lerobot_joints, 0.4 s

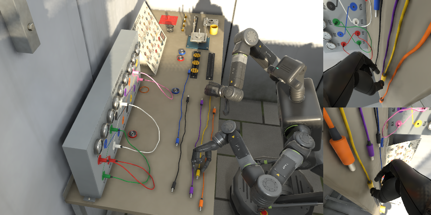R joints 147 12 -121 118 80 -104 80, 486 -161 26, -1 -77 -64, 100 -6 5, 9, tips 15 30 124, 16 64 125, 6 43 74, -10 40 66, -21 39 60. L joints 119 61 -93 128 39 -108 36, 518 361 26, 7 77 -64, -100 6 -4, 9, tips 15 -30 124, 15 -64 125, 7 -43 74, -10 -40 66, -21 -39 60. Torso joints 111. Base. Camera 557 1144 1182, 11 -70 -71, -99 -16 0
{"right_j1.pos": 147.1, "right_j2.pos": 11.8, "right_j3.pos": -120.8, "right_j4.pos": 117.8, "right_j5.pos": 79.8, "right_j6.pos": -104.4, "right_j7.pos": 80.0, "right_grip.pos": 9, "right_thumb_x.pos": 14.9, "right_thumb_y.pos": 29.9, "right_thumb_z.pos": 124.0, "right_index_x.pos": 15.5, "right_index_y.pos": 63.6, "right_index_z.pos": 125.4, "right_middle_x.pos": 6.4, "right_middle_y.pos": 43.2, "right_middle_z.pos": 74.1, "right_ring_x.pos": -9.7, "right_ring_y.pos": 39.9, "right_ring_z.pos": 66.0, "right_little_x.pos": -21.2, "right_little_y.pos": 38.7, "right_little_z.pos": 59.9, "left_j1.pos": 118.7, "left_j2.pos": 60.5, "left_j3.pos": -93.4, "left_j4.pos": 128.5, "left_j5.pos": 38.8, "left_j6.pos": -107.6, "left_j7.pos": 36.4, "left_grip.pos": 9, "left_thumb_x.pos": 15.1, "left_thumb_y.pos": -29.7, "left_thumb_z.pos": 123.9, "left_index_x.pos": 15.4, "left_index_y.pos": -63.8, "left_index_z.pos": 125.1, "left_middle_x.pos": 6.5, "left_middle_y.pos": -43.1, "left_middle_z.pos": 73.8, "left_ring_x.pos": -9.5, "left_ring_y.pos": -40.0, "left_ring_z.pos": 66.2, "left_little_x.pos": -21.0, "left_little_y.pos": -38.9, "left_little_z.pos": 59.7, "t1.pos": 111.3, "forward.pos": 0.0, "left.pos": 0.0, "turn_left.pos": 0.0}

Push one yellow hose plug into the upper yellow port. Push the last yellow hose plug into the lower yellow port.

{"right_j1.pos": 145.2, "right_j2.pos": 11.3, "right_j3.pos": -121.9, "right_j4.pos": 118.2, "right_j5.pos": 78.6, "right_j6.pos": -103.7, "right_j7.pos": 82.1, "right_grip.pos": 9, "right_thumb_x.pos": 14.7, "right_thumb_y.pos": 29.7, "right_thumb_z.pos": 124.0, "right_index_x.pos": 15.9, "right_index_y.pos": 63.2, "right_index_z.pos": 125.4, "right_middle_x.pos": 6.3, "right_middle_y.pos": 43.2, "right_middle_z.pos": 73.7, "right_ring_x.pos": -9.7, "right_ring_y.pos": 39.8, "right_ring_z.pos": 66.0, "right_little_x.pos": -21.1, "right_little_y.pos": 38.8, "right_little_z.pos": 59.1, "left_j1.pos": 117.2, "left_j2.pos": 60.5, "left_j3.pos": -95.3, "left_j4.pos": 128.8, "left_j5.pos": 36.9, "left_j6.pos": -106.7, "left_j7.pos": 38.4, "left_grip.pos": 9, "left_thumb_x.pos": 15.3, "left_thumb_y.pos": -29.7, "left_thumb_z.pos": 123.9, "left_index_x.pos": 15.7, "left_index_y.pos": -63.2, "left_index_z.pos": 125.0, "left_middle_x.pos": 6.4, "left_middle_y.pos": -43.2, "left_middle_z.pos": 73.7, "left_ring_x.pos": -9.6, "left_ring_y.pos": -40.3, "left_ring_z.pos": 65.4, "left_little_x.pos": -21.6, "left_little_y.pos": -38.8, "left_little_z.pos": 59.8, "t1.pos": 111.6, "forward.pos": 0.0, "left.pos": 0.0, "turn_left.pos": 0.0}
